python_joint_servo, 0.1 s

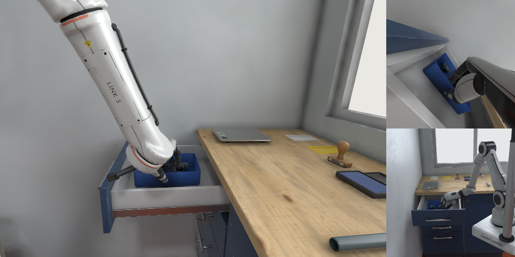R joints 18 28 128 -54 -58 19, 625 13 807, 48 7 -87, 52 78 35, 0, tips 22 55 176, 30 74 178, 6 74 177, -18 74 173, -40 73 155. Torso joints 472. Camera 160 -456 1162, 77 58 -26, 61 -79 4
arm.servo_j([0.309, 0.494, 2.229, -0.947, -1.009, 0.327])
arm.gripper.move(0.000)
arm.move_thumb(0.022, 0.055, 0.176)
arm.move_index(0.030, 0.074, 0.178)
arm.move_middle(0.006, 0.074, 0.177)
arm.move_ring(-0.018, 0.074, 0.173)
arm.move_little(-0.040, 0.073, 0.155)
torso.move(0.472)

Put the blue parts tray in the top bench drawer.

arm.servo_j([0.312, 0.500, 2.229, -0.937, -1.020, 0.318])
arm.move_thumb(0.022, 0.056, 0.176)
arm.move_middle(0.005, 0.074, 0.177)
arm.move_little(-0.039, 0.074, 0.155)
